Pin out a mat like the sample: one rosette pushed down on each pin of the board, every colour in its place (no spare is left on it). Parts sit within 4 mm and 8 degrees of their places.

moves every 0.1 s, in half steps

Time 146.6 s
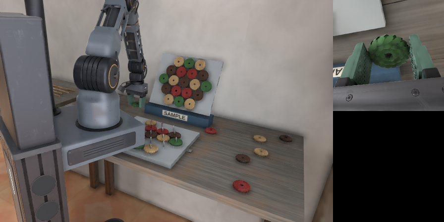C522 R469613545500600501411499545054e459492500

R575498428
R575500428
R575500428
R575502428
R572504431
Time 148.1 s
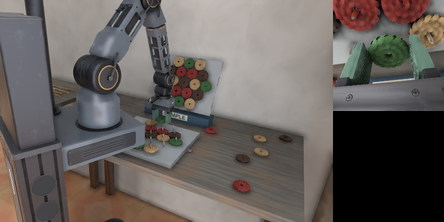C522 R500619516500600500411500545054e479491489

R500516500
R502516501
R500514500
hold
hold
R500504500500500500510
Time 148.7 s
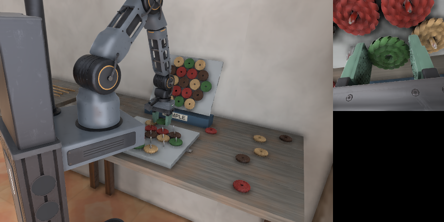C522 R500621516500600501411500546053e480493490

R500500500500500500509
hold
hold
hold
R500496500
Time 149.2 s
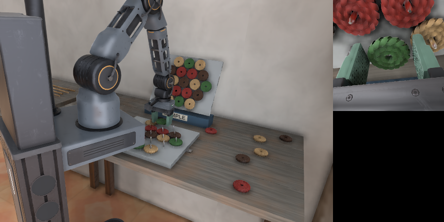C522 R500621516500600501411500546062e480493490

R502482501
R502472501
R500478500
hold
hold
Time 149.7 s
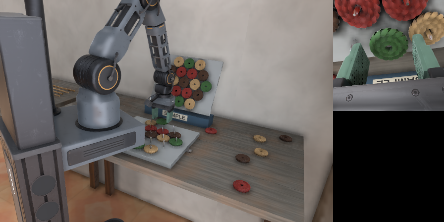C522 R500617516500600500411500546062e478490488

hold
R502500501500500500476
hold
R500500500
hold
hold
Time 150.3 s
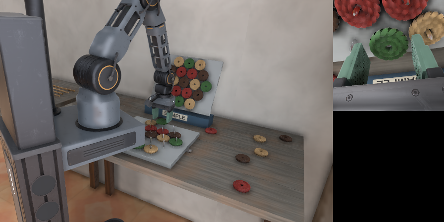C522 R500617516500600500411500546055e478490488

hold
hold
hold
R500510500
R500526500
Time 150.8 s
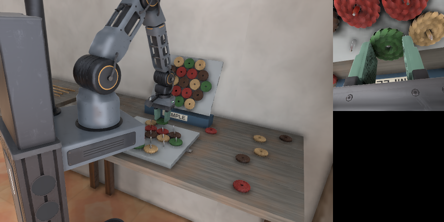C522 R500617516500600501411500546038e479491488

R498536499
R498542499
R498542499
R498532499
R498524499
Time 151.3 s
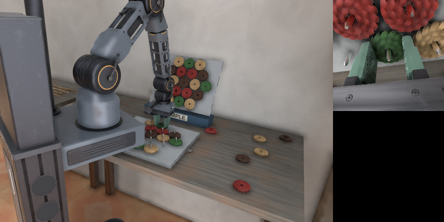C522 R500624516500600501411500546038e482495492

hold
hold
R498490499500500500530
R493458503
R466444520
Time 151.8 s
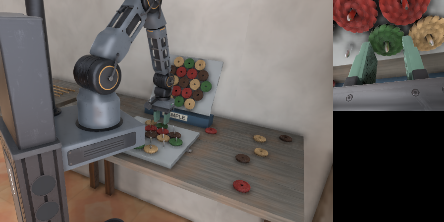C522 R499618517500600500411500546038e479492490

R435450538
R419472551
R413488554
R412496556
R411500558
